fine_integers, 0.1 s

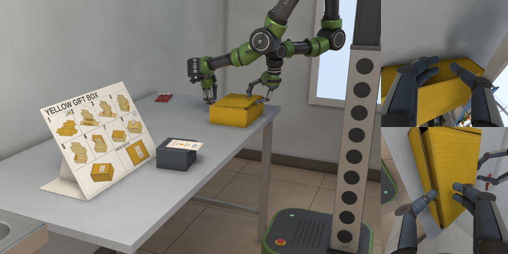R 335 18 111, 62 -3 -78, 78 -5 62, 29, tips 0 -24 146, 12 23 147, -12 23 146. L 535 1 80, -12 -40 -91, -1 -92 40, 19, tips 0 19 145, 12 -18 146, -12 -17 146. Base. Camera -177 1975 632, 37 -88 -31, -92 -39 0
33501,1810,11144,18822,17695,6257,2949,0,-2350,14602,1152,2340,14665,-1151,2278,14641,53513,121,7962,27230,-553,-1642,1925,0,1863,14511,1151,-1805,14648,-1151,-1738,14612,0,0,0

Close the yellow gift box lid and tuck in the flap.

34164,1717,10804,18791,17678,6262,4640,0,-4058,14805,1152,2313,14673,-1152,2249,14621,53537,146,7895,27227,-551,-1638,1960,0,1889,14519,1151,-1842,14672,-1152,-1751,14607,-14,-1,0
